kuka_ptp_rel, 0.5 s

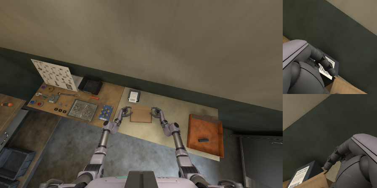R joints -13 4 73 120 -30 -50, 388 -100 138, 40 85 -34, 91 -41 4, 20, tips 16 22 125, 23 70 126, 5 44 74, -11 40 66, -27 37 59. L joints -12 5 73 115 -32 -46, 394 102 138, 35 -87 -34, -93 -36 -4, 19, tips 15 -23 124, 22 -70 126, 5 -43 74, -11 -40 66, -27 -38 60. Torso joints 773. Base. Head 0 69. Camera 216 0 1020, 36 0 -93, 0 -100 0

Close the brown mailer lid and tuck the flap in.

R: PTP_REL {A1 1.96, A2 -0.45, A3 4.55, A4 -25.19, A5 -5.88, A6 16.62}
R: GRIP(16.2)
L: PTP_REL {A1 2.42, A2 -0.34, A3 3.42, A4 -21.91, A5 -6.79, A6 13.62}
L: GRIP(17.8)
